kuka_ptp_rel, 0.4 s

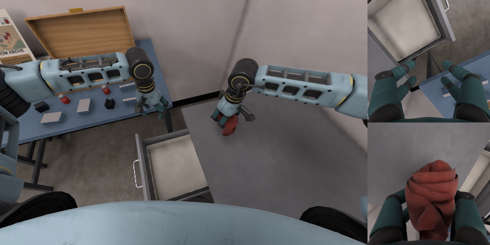R joints 88 43 -98 109 -95 81 117, 437 -140 306, 0 0 -100, -63 78 0, 23, tips 19 -19 131, 19 20 131, -19 19 131, -19 -19 131. L joints 87 42 -96 105 86 -83 -37, 458 142 316, 0 0 -100, 18 98 0, 50, tips 19 33 131, 19 -33 131, -19 -33 131, -19 34 131. Torso joints 722. Base. Head 3 58. Camera 124 2 788, 52 3 -85, 5 -100 0

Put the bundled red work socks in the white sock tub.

R: PTP_REL {A1 -0.03, A2 0.00, A3 0.00, A4 -0.11, A5 0.02, A6 -0.02, A7 -0.11}
R: GRIP(20.2)
L: PTP_REL {A1 -0.02, A2 -0.10, A3 0.00, A4 -0.14, A5 0.02, A6 -0.01, A7 -0.05}
SET_base({forward -9.5, left 3.3, turn_left 2.67})
